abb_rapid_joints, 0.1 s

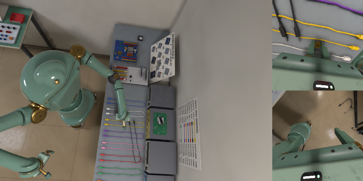R joints 38 143 -29 124 158 -84 25, 300 -458 276, 0 0 -100, 0 -100 0, 110. L joints 85 2 -79 57 104 -107 19, 592 7 16, 1 0 -100, -94 -35 -1, 20. Torso joints 232. Base. Camera 602 -193 1371, -1 34 -94, 90 42 14
T_ROB_R: MoveAbsJ [37.7,143.1,-29.4,124.2,158.3,-84.4,25.2], vmax, fine, tool0;
T_ROB_R: g_MoveTo 110.0;
T_ROB_L: MoveAbsJ [85.3,2.0,-79.5,57.4,104.0,-107.5,19.0], vmax, fine, tool0;
T_ROB_L: g_MoveTo 19.6;
Set_torso [232.1];
Set_base [0.0,0.0,0.0];

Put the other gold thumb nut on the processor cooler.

T_ROB_L: MoveAbsJ [85.9,2.2,-79.3,57.9,104.9,-108.3,19.9], vmax, fine, tool0;
T_ROB_L: g_MoveTo 9.8;
